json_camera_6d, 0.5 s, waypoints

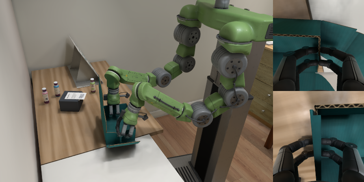R -134 135 1273, -6 87 49, 23 49 -84, 11, tips 18 -15 130, 18 12 127, -18 12 129, -18 -14 130. L -76 210 1071, -40 83 38, 25 50 -83, 2, tips 18 10 130, 18 -8 130, -18 -7 128, -18 8 128. Base. Camera 773, 2 -87 -50
{"right": {"position": [-0.134, 0.135, 1.273], "rotation": [0.971, -0.062, 0.230, 0.231, 0.489, -0.841], "gripper": 0.011, "thumb": [0.018, -0.015, 0.130], "index": [0.018, 0.012, 0.127], "middle": [-0.018, 0.012, 0.129], "ring": [-0.018, -0.014, 0.130]}, "left": {"position": [-0.076, 0.210, 1.071], "rotation": [0.881, 0.241, 0.406, 0.246, 0.499, -0.831], "gripper": 0.002, "thumb": [0.018, 0.010, 0.130], "index": [0.018, -0.008, 0.130], "middle": [-0.018, -0.007, 0.128], "ring": [-0.018, 0.008, 0.128]}, "base": [0.000, 0.000, 0.000]}

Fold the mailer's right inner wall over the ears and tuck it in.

{"right": {"position": [-0.134, 0.136, 1.274], "rotation": [0.971, -0.062, 0.230, 0.230, 0.490, -0.841], "gripper": 0.008, "thumb": [0.018, -0.010, 0.128], "index": [0.018, 0.010, 0.128], "middle": [-0.018, 0.008, 0.128], "ring": [-0.018, -0.008, 0.128]}, "left": {"position": [-0.076, 0.211, 1.071], "rotation": [0.882, 0.241, 0.406, 0.246, 0.498, -0.831], "gripper": 0.025, "thumb": [0.018, 0.021, 0.131], "index": [0.018, -0.021, 0.131], "middle": [-0.018, -0.019, 0.130], "ring": [-0.018, 0.023, 0.131]}, "base": [0.001, 0.000, 0.000]}
